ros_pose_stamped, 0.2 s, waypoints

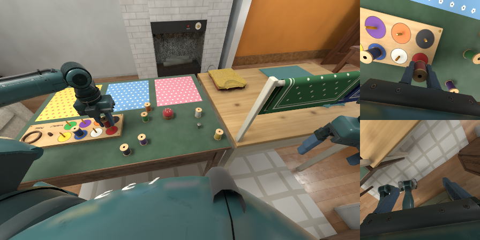R 369 -326 917, 0 0 -100, 0 -100 0, 110. L 359 394 844, -1 -1 -100, 42 -91 1, 29. Base. Head 15 48. Camera 105 20 1242, 65 17 -74, 26 -97 0
right_pose: {position: {x: 0.3690, y: -0.3264, z: 0.9166}, orientation: {x: -1.000, y: 0.000, z: 0.000, w: 0.000}}
right_gripper: {position: 0.1100}
left_pose: {position: {x: 0.3591, y: 0.3944, z: 0.8437}, orientation: {x: 0.977, y: 0.214, z: -0.004, w: 0.003}}
left_gripper: {position: 0.0286}
base: {forward: 0.0000, left: 0.0000, turn_left: 0.000}
head: {pan: 0.261, tilt: 0.839}

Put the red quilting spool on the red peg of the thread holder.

right_pose: {position: {x: 0.3690, y: -0.3264, z: 0.9167}, orientation: {x: -1.000, y: 0.000, z: 0.000, w: 0.000}}
left_pose: {position: {x: 0.3591, y: 0.3943, z: 0.8386}, orientation: {x: 0.977, y: 0.215, z: -0.004, w: 0.003}}
left_gripper: {position: 0.0257}
